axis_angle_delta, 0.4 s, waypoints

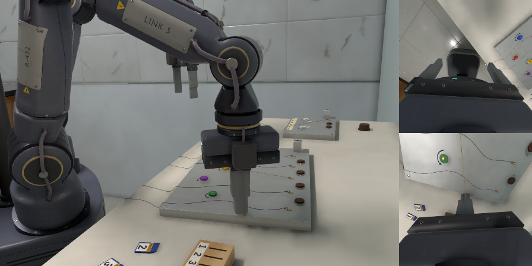R 349 -479 837, 0 1 -100, 95 -31 0, 0. L 446 -1 950, 0 0 -100, 0 -100 0, 110. Camera 109 -913 1096, 36 89 -27, 92 -39 -6

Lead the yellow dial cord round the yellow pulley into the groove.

right position: 8.4 -0.9 0.0; rotation: -0.01 -0.01 1.00 24.0
left position: 0.0 0.0 0.0
